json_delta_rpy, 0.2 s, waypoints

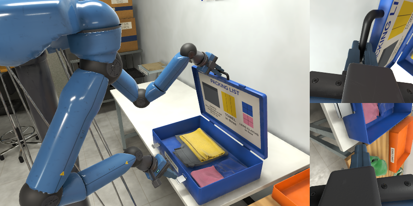R 293 -191 183, 71 -1 -70, 70 -1 71, 0. L 687 38 503, 82 1 -58, -58 0 -82, 12. Base. Camera 2 -805 850, 32 84 -43, 92 -39 -7

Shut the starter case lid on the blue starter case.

{"right": {"position": {"x": 0.4, "y": 0.4, "z": 0.0}}, "left": {"position": {"x": -26.2, "y": 1.0, "z": -10.5}, "rotation": {"roll": -0.8, "pitch": 1.3, "yaw": 0.0}, "grip": 0.10}, "base": {"forward": 0.1, "left": 0.0, "turn_left": 0.0}}
